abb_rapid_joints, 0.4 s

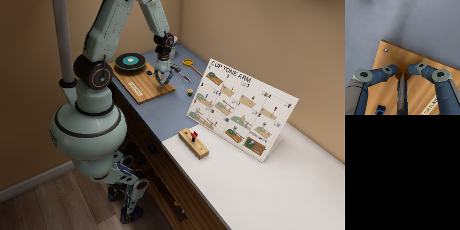R joints -10 19 129 -4 24 -159, 344 65 879, -1 0 -100, -99 14 1, 21, tips 0 -18 146, 17 9 145, -16 9 145. Torso joints 271. Base. Camera -255 -906 1716, 41 60 -69, 84 -54 3
MoveAbsJ [-10.2,19.3,129.0,-3.7,24.4,-158.5], vmax, fine, tool0;
g_MoveTo 21.1;
Set_thumb [0.0,-18.0,146.2];
Set_index [16.7,9.1,145.3];
Set_middle [-16.2,9.2,144.6];
Set_torso [271.5];
Set_base [0.0,0.0,0.0];

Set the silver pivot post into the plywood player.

MoveAbsJ [-11.4,19.5,129.6,-5.1,22.4,-155.9], vmax, fine, tool0;
g_MoveTo 6.2;
Set_thumb [0.0,7.4,131.0];
Set_index [-9.9,-10.9,124.3];
Set_middle [9.3,-8.4,126.1];
Set_base [-0.1,0.1,0.0];
